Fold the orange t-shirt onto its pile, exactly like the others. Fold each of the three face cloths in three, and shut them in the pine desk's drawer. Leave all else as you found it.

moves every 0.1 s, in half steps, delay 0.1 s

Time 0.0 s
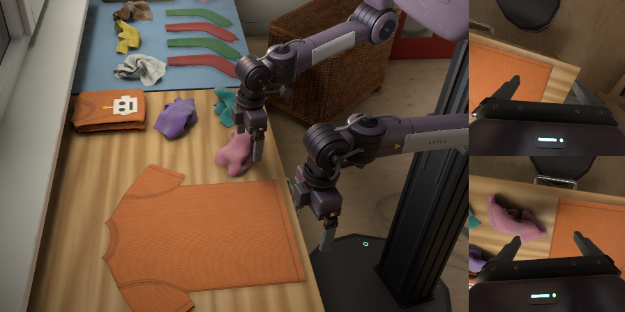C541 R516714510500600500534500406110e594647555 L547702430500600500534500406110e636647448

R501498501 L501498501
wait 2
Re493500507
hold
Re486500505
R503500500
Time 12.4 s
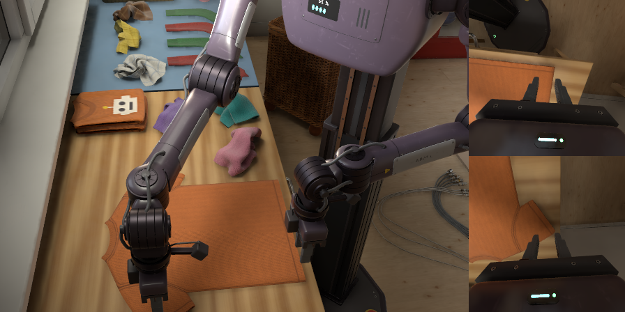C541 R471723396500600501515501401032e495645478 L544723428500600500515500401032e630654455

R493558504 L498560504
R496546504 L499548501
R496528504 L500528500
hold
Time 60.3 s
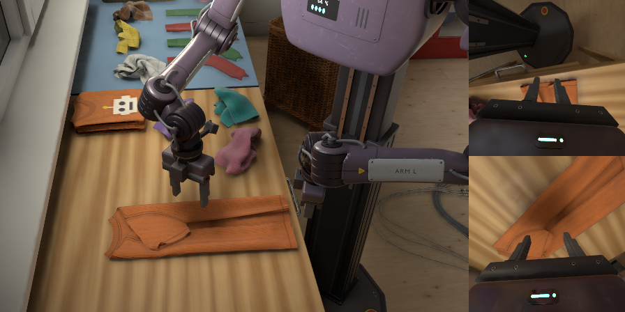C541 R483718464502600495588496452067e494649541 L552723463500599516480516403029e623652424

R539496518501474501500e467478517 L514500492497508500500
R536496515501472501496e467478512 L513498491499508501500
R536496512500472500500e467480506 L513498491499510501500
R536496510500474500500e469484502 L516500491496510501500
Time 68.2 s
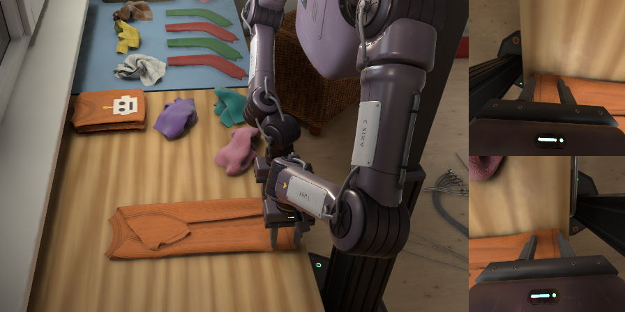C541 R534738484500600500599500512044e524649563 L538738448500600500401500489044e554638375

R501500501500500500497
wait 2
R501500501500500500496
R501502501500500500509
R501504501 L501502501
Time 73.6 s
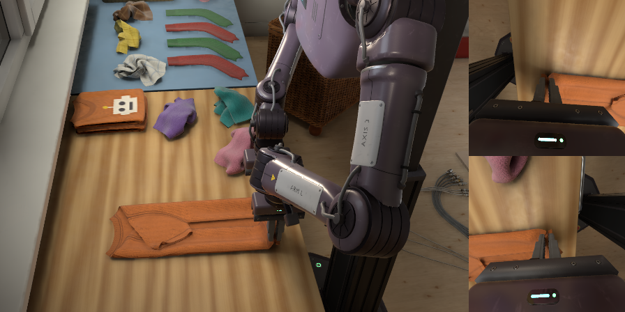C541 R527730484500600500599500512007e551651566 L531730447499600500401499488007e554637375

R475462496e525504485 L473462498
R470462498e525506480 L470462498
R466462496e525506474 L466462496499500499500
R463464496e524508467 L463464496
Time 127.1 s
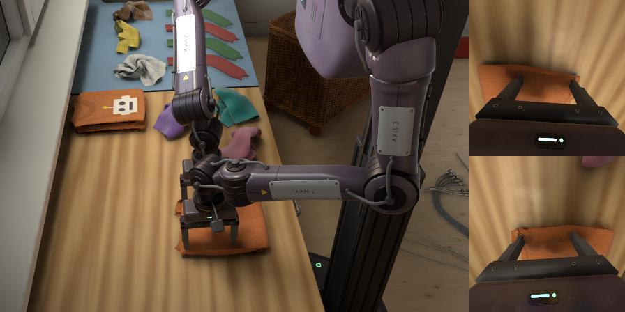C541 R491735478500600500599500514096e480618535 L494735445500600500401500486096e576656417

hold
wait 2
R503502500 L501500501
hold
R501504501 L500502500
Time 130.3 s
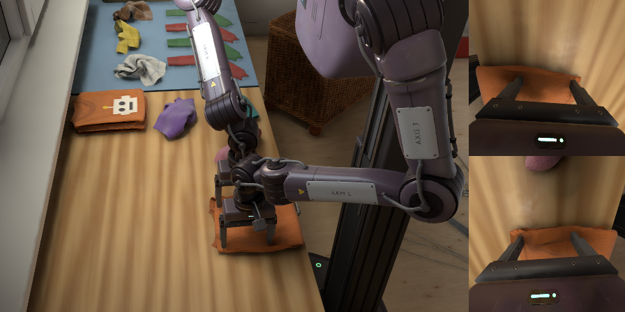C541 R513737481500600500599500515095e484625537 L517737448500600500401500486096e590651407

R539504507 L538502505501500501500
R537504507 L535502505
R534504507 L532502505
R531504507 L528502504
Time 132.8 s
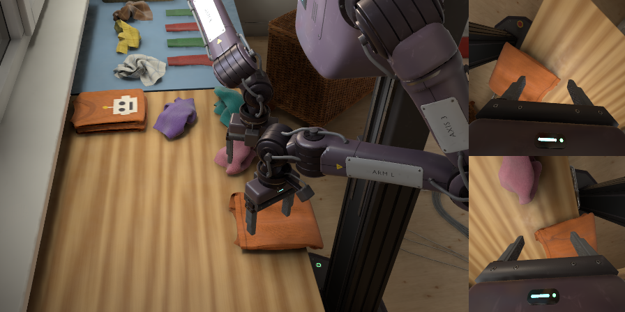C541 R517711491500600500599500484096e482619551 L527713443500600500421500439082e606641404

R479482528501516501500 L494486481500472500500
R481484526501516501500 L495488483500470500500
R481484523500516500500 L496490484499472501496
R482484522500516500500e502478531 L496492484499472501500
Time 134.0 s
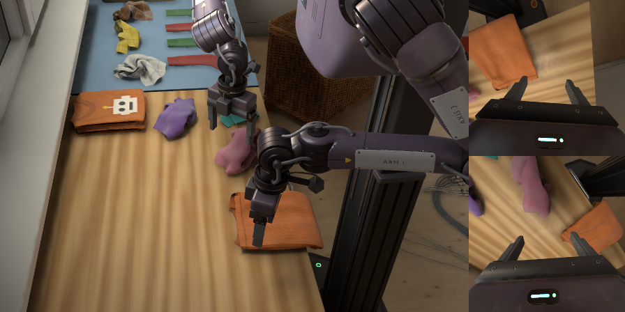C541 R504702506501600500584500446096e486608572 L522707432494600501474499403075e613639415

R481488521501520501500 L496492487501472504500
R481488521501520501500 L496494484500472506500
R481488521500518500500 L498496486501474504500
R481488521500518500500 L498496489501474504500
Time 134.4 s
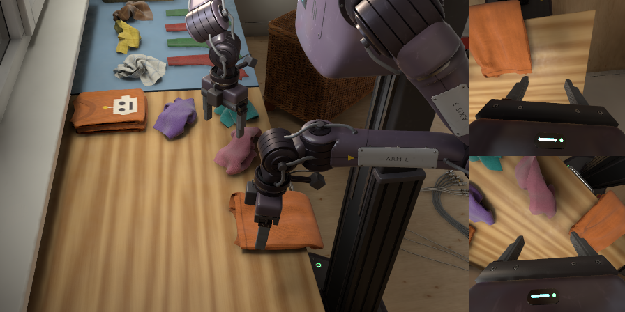C541 R499699511500600500574500433096e489604579 L521706429491600500498500400074e614638419

R481490521500518500500 L497496491501472504497
R481490521500520500500 L499496490501472504500
R481490518500518500500 L499498490501474504500
R490494510500510500500 L500498494500484503500
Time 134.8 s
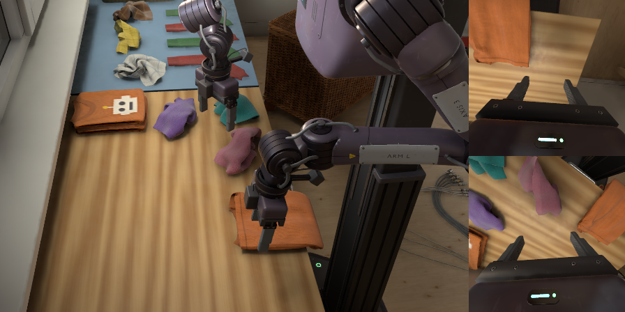C541 R495697516501600500564500423096e492602584 L520705427488599499519501402071e615638420

hold
hold
hold
hold
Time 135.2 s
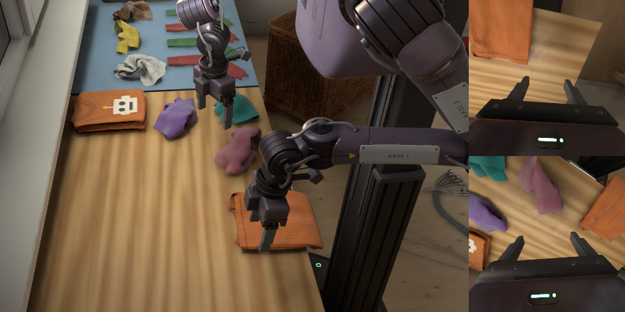C541 R494697516501600500563500422096e492601585 L520705427487599498521501402071e615638419

hold
hold
R503498500
R504498499 L503500497
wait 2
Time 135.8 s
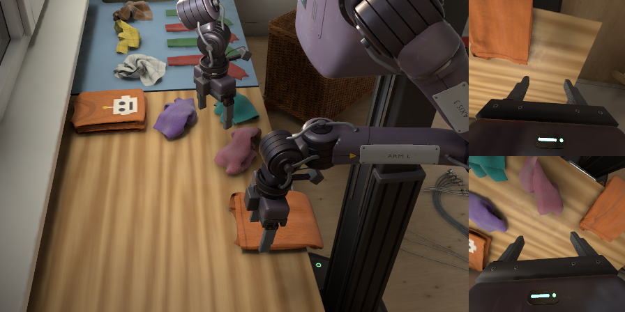C541 R494697516500600500563500422096e492601585 L520705427487599498521501402071e615638420

R501498499
hold
R500498500500502500500 L501500499500498500500
R494496508500508500500 L502500496501488501500
R487492515501516501500 L502500496501478504497
R484490518501520501500 L503498497504474507500
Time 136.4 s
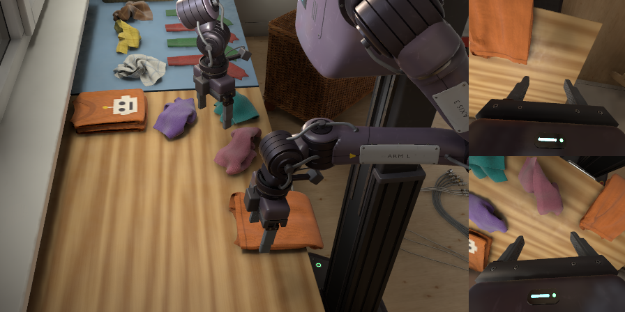C541 R493696517501600500559500420096e493601586 L520705426487599498527502404071e615637421

R484492518500518500500 L503498494505476509500
R485492517500518500500 L504498496505476509500
R487492515500520500500 L502500496504476510500e504480584
R487492512500520500500 L502500496505476511500
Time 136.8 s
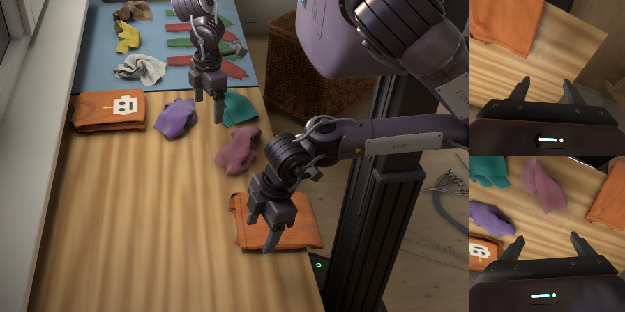C541 R490695520500600501549500413096e495599588 L520705426482598499542507410068e618635433

R488494511500518500500 L504500496505476509500e502476564
R494496505 L503500497503484506500e513492488
L502500496e519502438
Le518504423
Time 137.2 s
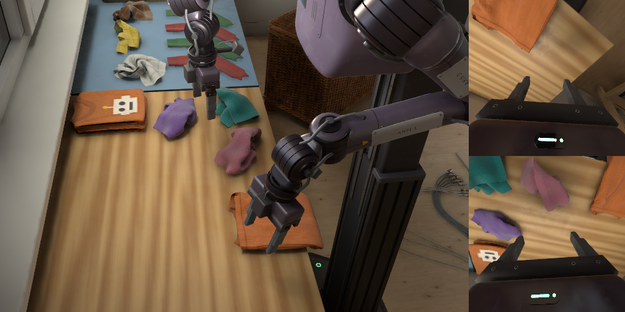C541 R487694523501600500538500407096e496598590 L520705425476597498556513418068e620631440

Le511504421
Re497494500 Le507502422
R501500501499502501500 Le501500425
Le497498429
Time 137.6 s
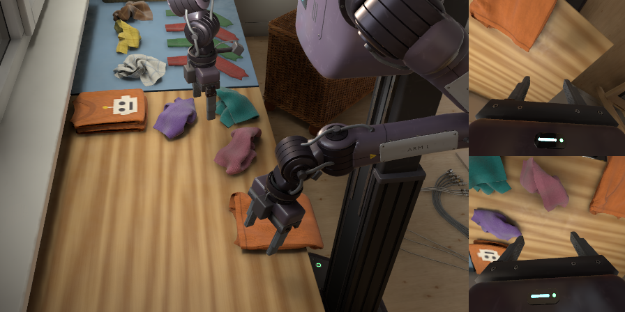C541 R487693523501600501538500408096e496598590 L520705424476597498556513418068e622631426

Le492498433
Le488498432
Le484498433
Le478496433
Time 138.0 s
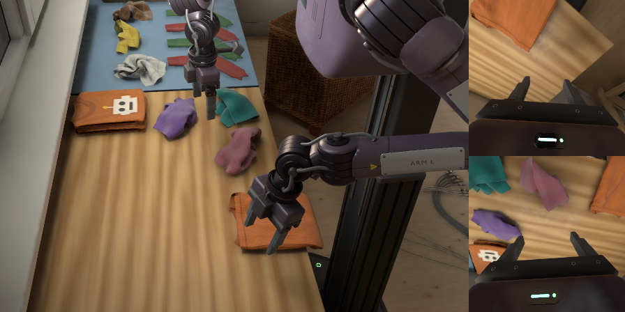C541 R487694523500600500537500407096e496597590 L520705425476597498555512418068e620630409

Le475494433
L501500501e470494433
Le465492434
R500496503500506500500 L503500500503494503500e468482437
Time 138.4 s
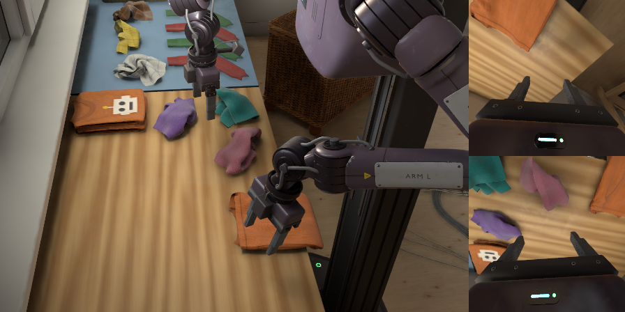C541 R487694523500600500537500407096e497597591 L520705425476597498555512418068e612628389

R496496507500514500500 L501500499504482507497e480476450
R494496508500518500500 L503500500507476510500
R496496507500518500500 L504498499507476510500e497480476
R497496506500518500500 L503498497505476511500
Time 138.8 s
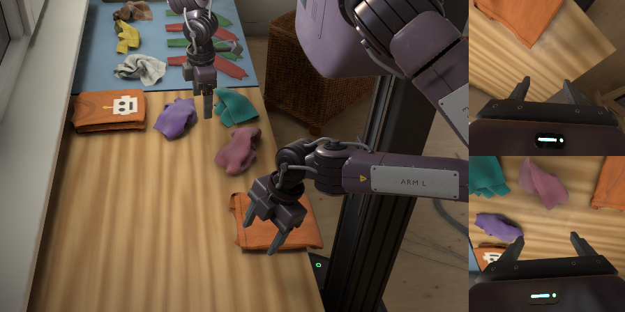C541 R486693524500600500529500404096e497597591 L520705424472596498564517425068e610624382

R497498503501518501500 L501498499505476511500
R499498501501514501500 L503498497505476509500
L503500497505476509500
L502500496504474510500
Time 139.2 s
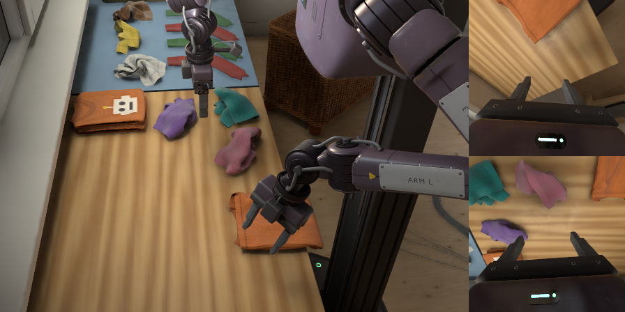C541 R485693524500600500516501401096e498597592 L521705424465593497576527441065e610621379

L503500497505474511500
L503498497508478512500
L504498496509480513497
L504500496509480516497
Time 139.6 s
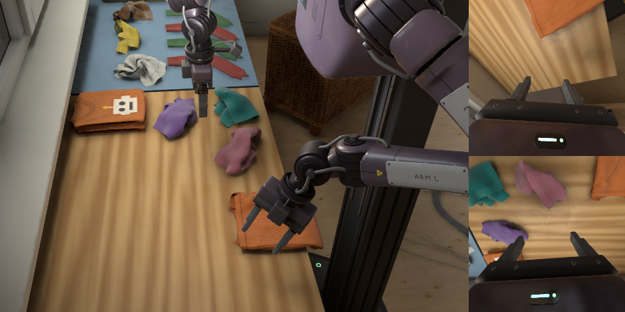C541 R485693525500600500516500401096e498597592 L521705423459591494582535455065e612620381

L504500496509480516500
L506500497511480514500
L504500496511482514500
L507500496509482516500e504488496
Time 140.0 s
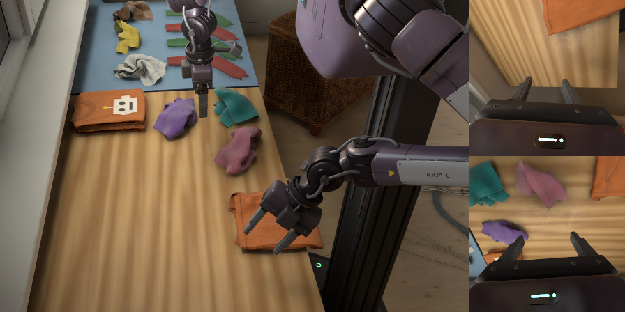C541 R485693524500600500516500401096e498597592 L521705423450586494584547471062e616618384

L509498495511480517500e493490487
L509498495512480516500e492490483
L509500497511480514500e491498487
L509500497509480516500e490502490
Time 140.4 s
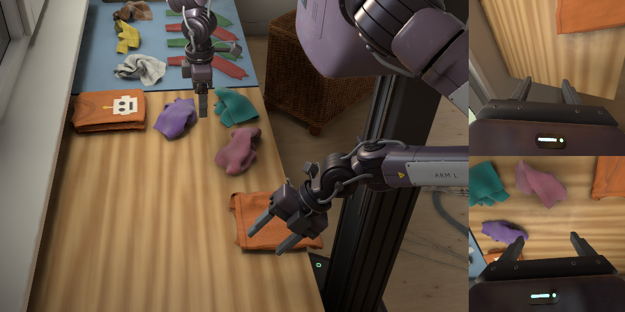C541 R485693524500600500516500401096e498597592 L523705421441580493580558488062e616615382

L510500496509482516500e492502491
L510498496511482514500e493502493
L510500496511480514500e493506496
L507500496508486512500e494506500
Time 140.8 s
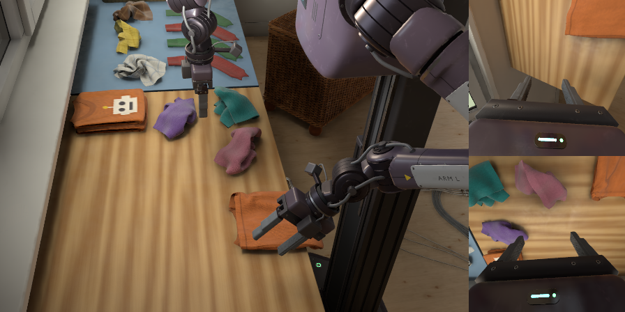C541 R485693524500600500516500401096e498597592 L524705421433574490574567504062e614615380

L504500499e496504501
hold
hold
hold
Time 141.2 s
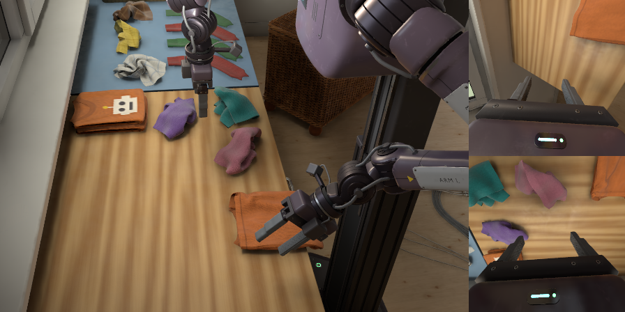C541 R485693524500600500516500401096e498597592 L525705420430571489570571511062e613616379

B497497500
B489489499
B479480498
B471471498
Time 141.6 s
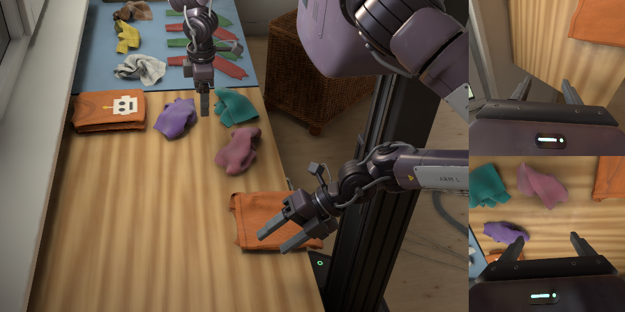C541 R488693528500600501516501401096e502597597 L528706424430571489570571511062e617616384

B464464497
B459459497
B456457497
B457457497
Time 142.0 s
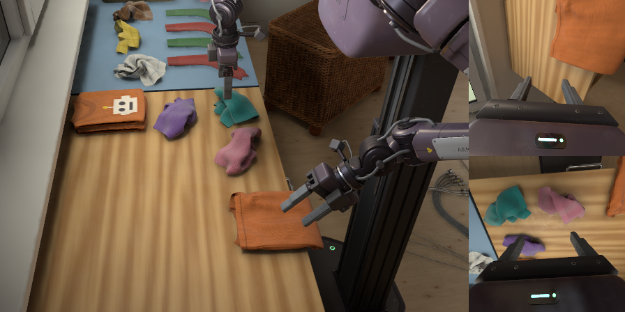C541 R502693548500600500515500401096e513597612 L541705443430571489570571510062e627616399

B459460497
L500500497500500500500 B464464497
L500500497 B470471497
B478478498
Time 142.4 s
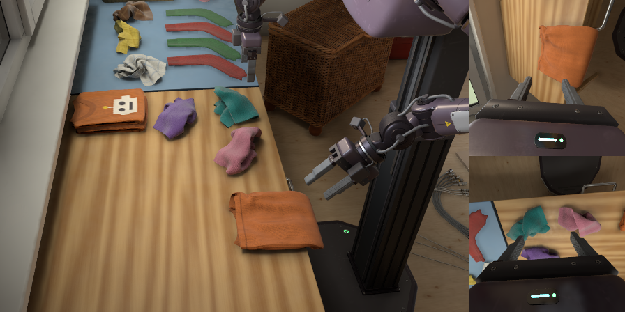C541 R517693568500600500515500401096e529597633 L555705463430570490570571509062e641616418

B487487499
hold
hold
hold
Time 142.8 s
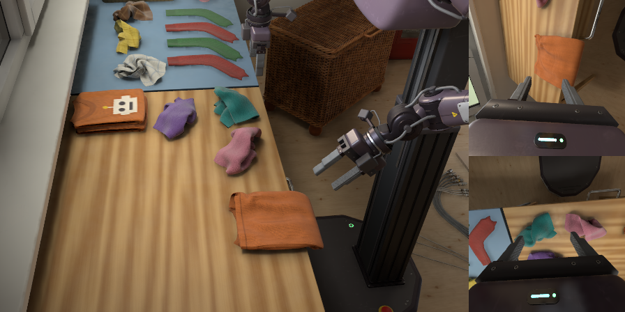C541 R521693574500600500514500401096e535597640 L559705469430570490570571509062e646616425

hold
hold
hold
hold
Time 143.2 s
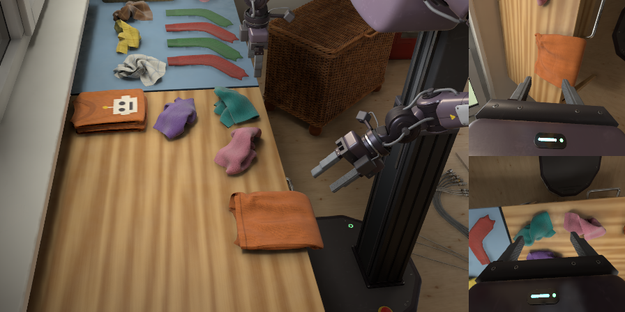C541 R521693573500600501514501401096e535597640 L558705468430571490570571509062e646616425

hold
hold
hold
L510518502498500510500
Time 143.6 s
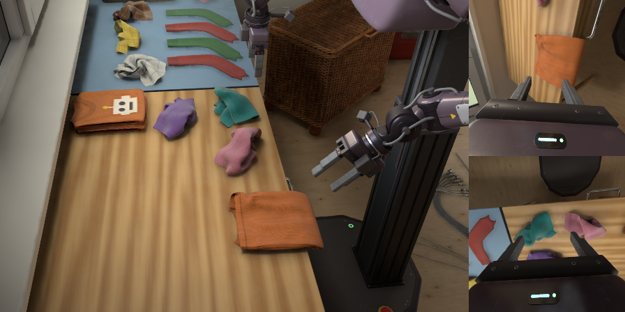C541 R521693573500600500514500401096e535597640 L558705468430571490570571509062e646616425

L518536505498500521500
L520542506496500525500
L520540506498500524500
L515538505496498523500
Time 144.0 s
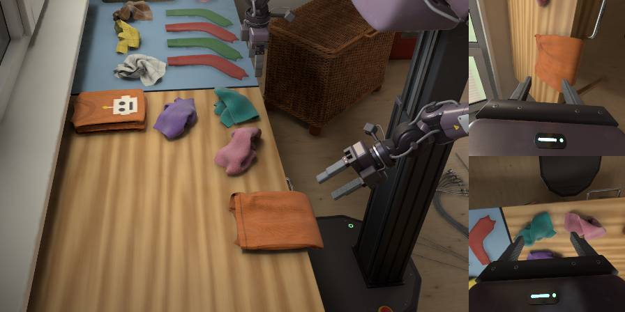C541 R521693573500600500514500401096e535597640 L561713469420559489559580508062e648620431

L513538505496498523500
L510536505498500524500
L507532502496500523500
L504532502498500518500
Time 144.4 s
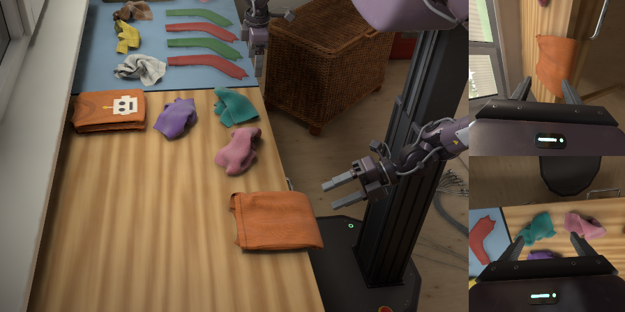C541 R521693573500600500514500401096e535597640 L563721470411544487543590506062e649628442

L503532500498500516500
L501532499498500513500
L501532499497500511500
L503532500498500513500
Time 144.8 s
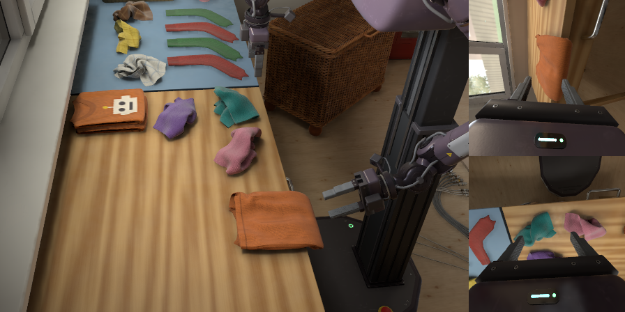C541 R521693573500600500514500401096e535597640 L564729470406532486532595504062e646637454

L503530500498500513500
L501526499498500513500
L500522500500500511500
L500516500500500511500
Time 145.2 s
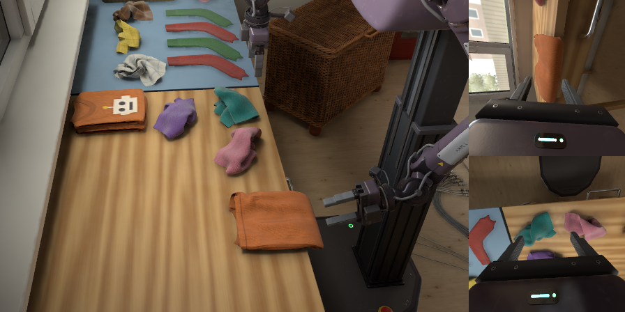C541 R521693573500600500514500401096e535597640 L564734470404523486523597503062e641643462

L503510500498500510500
L503506500498498507500
hold
L501500499500500500500
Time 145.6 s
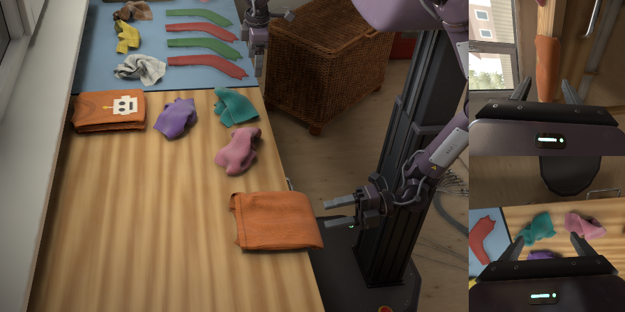C541 R521693573500600500514500401096e535597640 L564736470403517485517599503062e636647470

hold
L500500497
L483500497
L468500495
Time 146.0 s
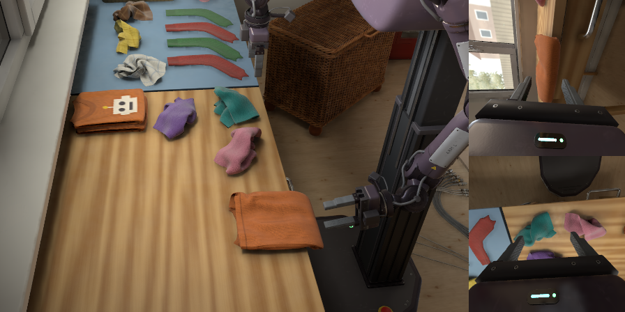C541 R521693573500600500514500401096e535597640 L562736470403517486517599503062e636647470

L463500493
L466500493e484508483
L468500495
L473500495
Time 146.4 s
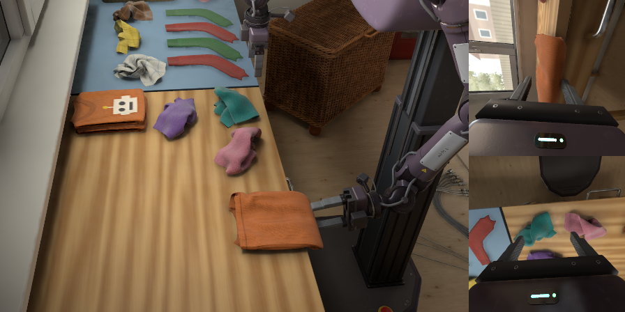C541 R521693573500600500514500401096e535597640 L555737469403517486517598502062e634648467

L479500495
L483500497
L487502498
L493502498
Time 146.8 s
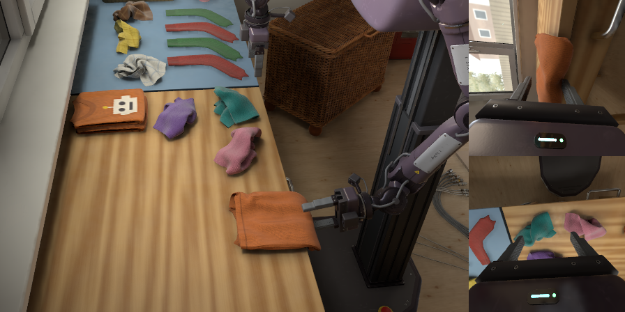C541 R521693573500600500514500401096e535597640 L550737468403517486517599502062e631649466

L499500499
hold
L503500500500502500500
L501500499500502500484
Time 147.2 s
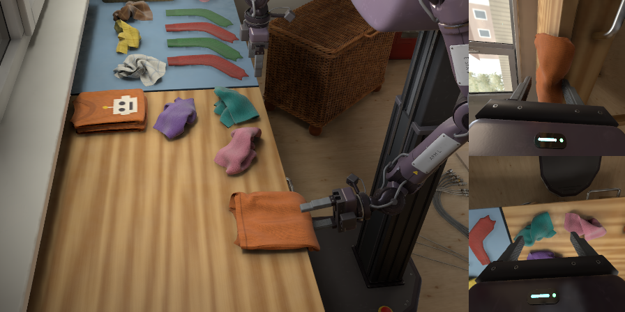C541 R521693573500600500514500401096e535597640 L549737468403517486517598502062e631650466

hold
hold
hold
hold
